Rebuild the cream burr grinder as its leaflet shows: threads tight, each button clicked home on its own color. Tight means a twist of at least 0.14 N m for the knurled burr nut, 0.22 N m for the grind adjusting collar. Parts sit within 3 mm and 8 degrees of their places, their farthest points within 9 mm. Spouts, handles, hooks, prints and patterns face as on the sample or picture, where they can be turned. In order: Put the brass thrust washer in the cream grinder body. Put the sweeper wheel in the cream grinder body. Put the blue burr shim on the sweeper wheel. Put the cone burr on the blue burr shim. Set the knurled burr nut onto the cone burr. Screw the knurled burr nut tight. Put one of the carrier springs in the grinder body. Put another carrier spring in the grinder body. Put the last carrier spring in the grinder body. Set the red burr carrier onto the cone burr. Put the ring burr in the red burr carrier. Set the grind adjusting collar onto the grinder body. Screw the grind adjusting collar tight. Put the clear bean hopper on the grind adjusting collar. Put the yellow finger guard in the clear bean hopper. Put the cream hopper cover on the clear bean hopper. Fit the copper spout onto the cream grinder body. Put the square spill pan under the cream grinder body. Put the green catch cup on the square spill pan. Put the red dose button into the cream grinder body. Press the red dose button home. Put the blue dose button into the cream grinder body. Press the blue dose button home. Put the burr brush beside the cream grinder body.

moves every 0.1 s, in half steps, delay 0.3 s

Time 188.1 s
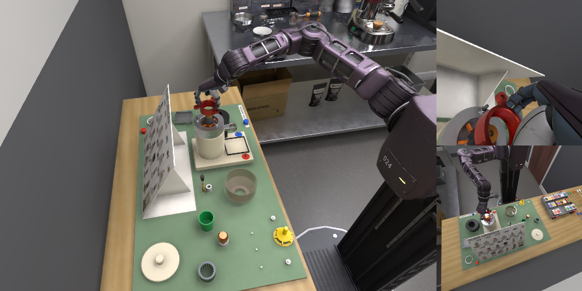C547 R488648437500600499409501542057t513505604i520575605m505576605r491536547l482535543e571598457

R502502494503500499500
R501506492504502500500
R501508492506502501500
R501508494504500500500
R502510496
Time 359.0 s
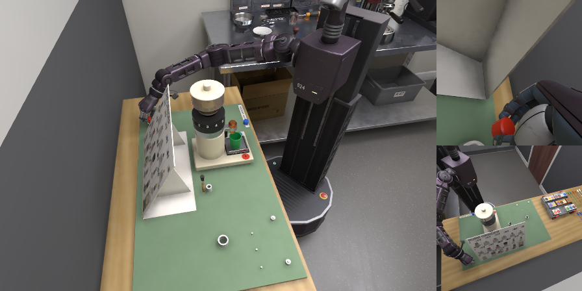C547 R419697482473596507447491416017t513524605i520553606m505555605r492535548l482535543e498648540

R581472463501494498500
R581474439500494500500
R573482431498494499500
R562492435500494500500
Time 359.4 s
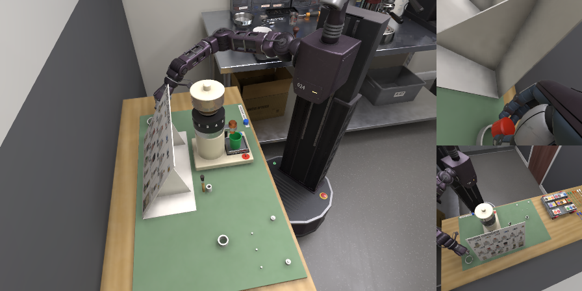C547 R436690486473596506450491414017t513524605i520553606m505555605r492536547l482535543e503639553

R544510453
R528522471
R514520487499498497500
hold
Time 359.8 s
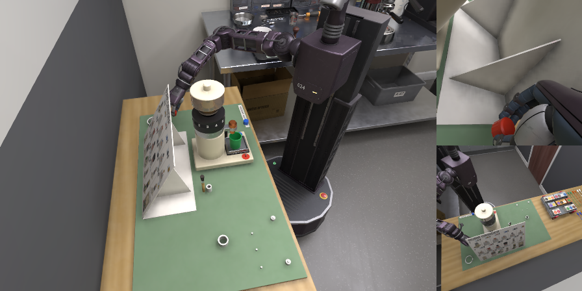C547 R450688473472596505453491412017t513524605i520553606m505555605r492536547l482535543e502641551

hold
hold
hold
Rt500512496i499492497
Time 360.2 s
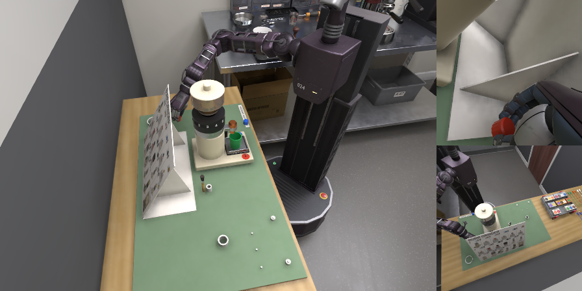C547 R452691471473596504454491412017t513524605i520553606m505555605r492536547l482535543e502642550

R500500500
R498500499
hold
R501500498
hold
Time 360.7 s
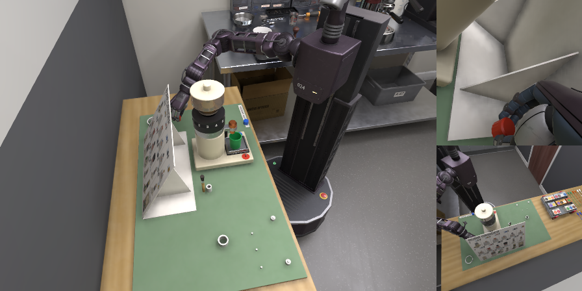C547 R452691471473596504454491412017t512524604i520552605m505555605r492536547l482535543e502643550

hold
Rt503512497i498493498m501495499 B500503497
B500509488
B499520474
B499530460
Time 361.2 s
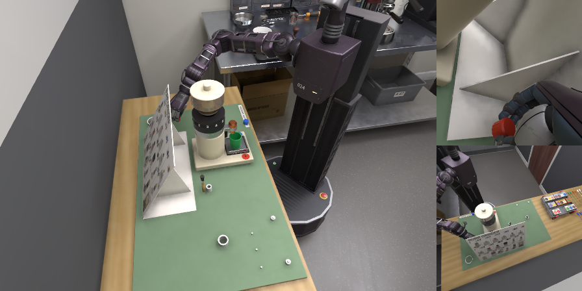C547 R452691471473596504454491412017t511524604i521552605m505555605r492536547l482535543e502643550

R508496497501500503500 B499540447
B499547437
B499552430
B500556425
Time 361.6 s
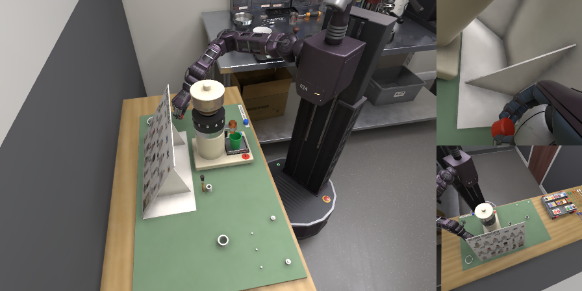C547 R457691478474596507447491416017t513524604i520553605m506555605r492536547l482535543e517643553

B500558423
B500558423
B500556425
B500550432
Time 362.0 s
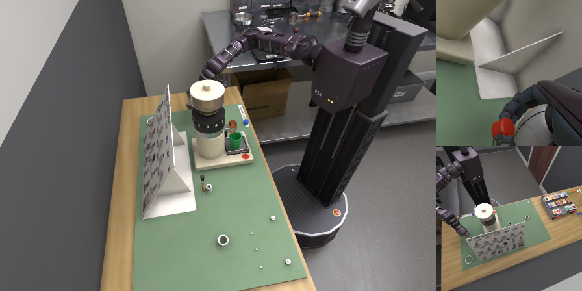C547 R473691493475596512430491429017t513524604i520553605m506555605r492536547l482535543e547643554

B500544440
B500536452
R497500501 B499527464
B499517477
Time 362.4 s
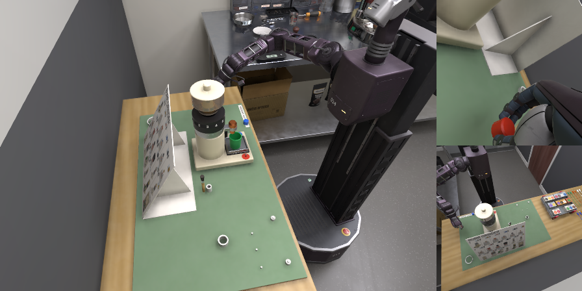C547 R492691505478596517417491445017t513524604i520553605m506555605r492536547l482535543e576643549

hold
hold
hold
hold
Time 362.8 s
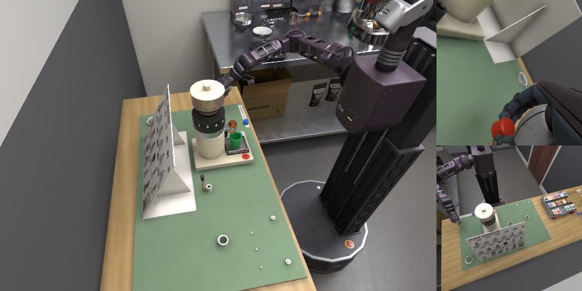C547 R500691509480596519412491453017t513524604i520553605m506555605r492536547l482535543e586643546

hold
hold
hold
hold
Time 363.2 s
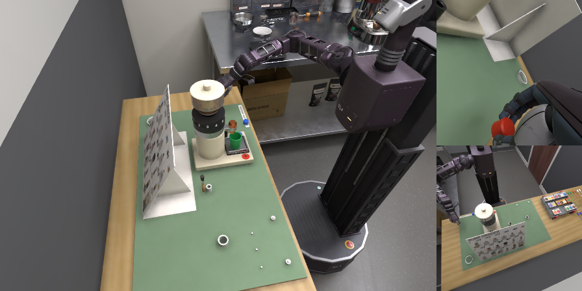C547 R500691509480596519412491453017t513524604i520553605m506555605r492536547l482535543e585643546

R515494476
R528488449500498500500
R543484425500494500500
R549482410500494500500
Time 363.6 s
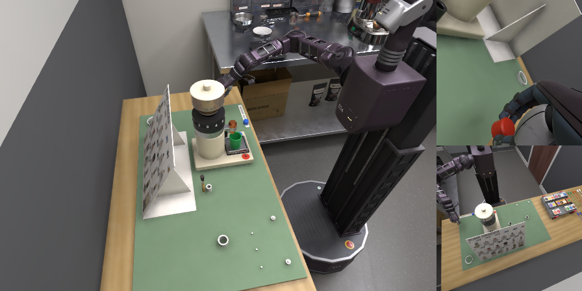C547 R500691509480596519412491453017t513524604i520553605m506555605r492536547l482535543e585643546

R555482402500492500500
R556482395500492500500
R556482394500490500500
R554484393500490500500
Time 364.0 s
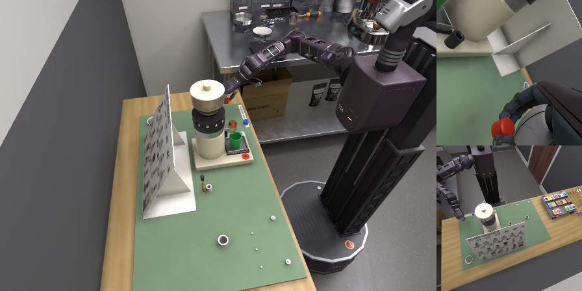C547 R509688494479596518414491450017t513524604i520553605m506555605r492536547l482535543e584645545

R553486390501490498500e442534453
R550488389499490497500e430518444
R544490391498490499500e423488441
R539494397500492500500e415446440
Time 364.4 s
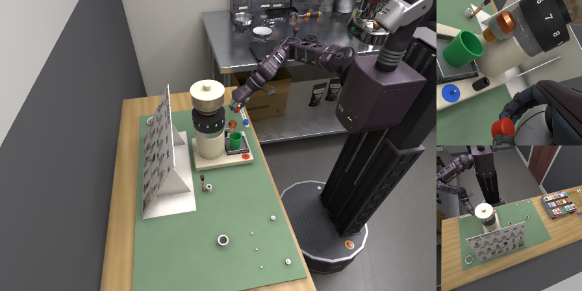C547 R520685473478596517417491445017t513524604i520553605m506555605r492536547l482535543e574652538

R536500396500492500500e407416421
R528506394500492500500e411410408
R516514400501492498500e427430401
R504522415501494498500m500494497e447458410
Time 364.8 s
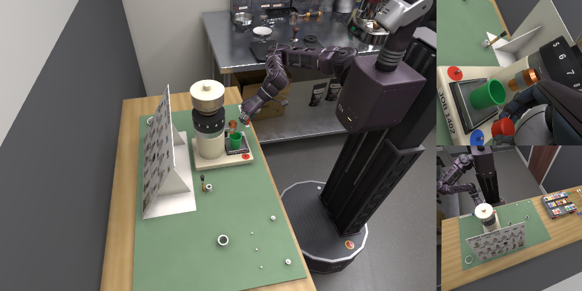C547 R528683451477596515421491440017t513524604i520553605m506555605r492536547l482535543e557644524

R486532435500496500500e465472429
R472538453500496500500e477476447
R472538473e486482466
R484536487e493496482
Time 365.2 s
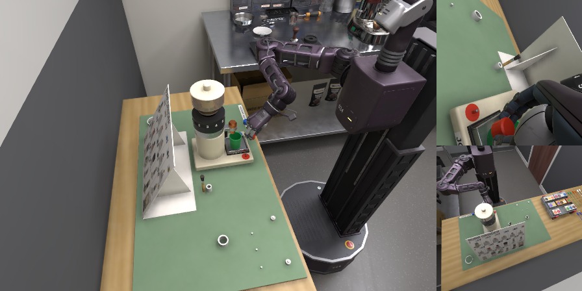C547 R530687432477596515424492436017t513523604i520553605m506554605r492536547l482535543e545634505

R495526496
R501514498
R501504498
hold
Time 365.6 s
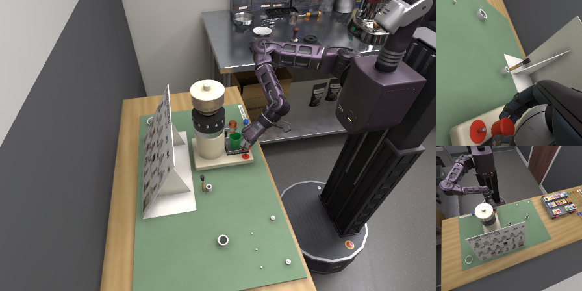C547 R525694428477596515425492435017t513523604i520553605m506554605r492536547l482535543e543632500

hold
R503500499
R503502499495500496500
R502506496491500492500
